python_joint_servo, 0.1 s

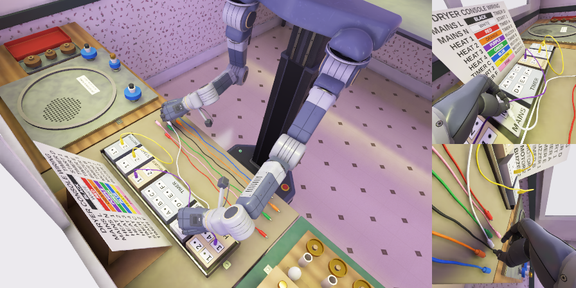R joints -6 -5 -13 109 -50 -83 12, 397 -266 42, -11 -63 -77, 98 -18 0, 9, tips 15 30 124, 15 65 126, 6 44 74, -10 40 66, -21 39 60. L joints 8 56 3 36 43 -85 -43, 629 139 79, -29 -37 -88, -77 64 -2, 0, tips 14 -40 125, 17 -52 125, 6 -44 69, -10 -41 61, -22 -41 55. Torso joints 575. Base. Camera 883 437 920, -47 -41 -78, -71 70 7
right.servo_j([-0.108, -0.091, -0.229, 1.906, -0.864, -1.451, 0.208])
right.gripper.move(0.009)
right.move_thumb(0.015, 0.030, 0.124)
right.move_index(0.015, 0.065, 0.126)
right.move_middle(0.006, 0.044, 0.074)
right.move_ring(-0.010, 0.040, 0.066)
right.move_little(-0.021, 0.039, 0.060)
left.servo_j([0.147, 0.970, 0.061, 0.620, 0.747, -1.479, -0.744])
left.gripper.move(0.000)
left.move_thumb(0.014, -0.040, 0.125)
left.move_index(0.017, -0.052, 0.125)
left.move_middle(0.006, -0.044, 0.069)
left.move_ring(-0.010, -0.041, 0.061)
left.move_little(-0.022, -0.041, 0.055)
torso.move(0.575)
base.move(0.000, 0.000, 0.000)

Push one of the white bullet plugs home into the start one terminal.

right.move_thumb(0.015, 0.031, 0.124)
right.move_index(0.016, 0.065, 0.126)
left.servo_j([0.130, 0.941, 0.009, 0.745, 0.700, -1.489, -0.776])
left.gripper.move(0.007)
left.move_thumb(0.015, -0.031, 0.124)
left.move_index(0.016, -0.062, 0.125)
left.move_middle(0.006, -0.044, 0.075)
left.move_ring(-0.010, -0.042, 0.064)
left.move_little(-0.021, -0.041, 0.057)
